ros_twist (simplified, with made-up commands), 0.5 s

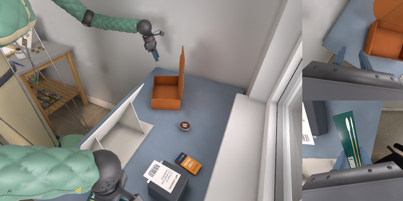R 580 -611 120, 1 0 -100, -29 -96 0, 41. L 755 261 162, 34 -5 -94, -14 -99 0, 41. Base. Camera 695 -821 700, 1 77 -64, 100 -4 -4

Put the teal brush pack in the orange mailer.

right_twist: {linear: {x: 0.000, y: 0.002, z: 0.234}, angular: {x: -0.02, y: -0.01, z: 0.43}}
right_gripper: {position: 0.032}
left_twist: {linear: {x: 0.000, y: 0.000, z: 0.000}, angular: {x: 0.00, y: 0.00, z: 0.00}}
left_gripper: {position: 0.041}
cmd_vel: {linear: {x: 0.000, y: 0.000}, angular: {z: 0.000}}
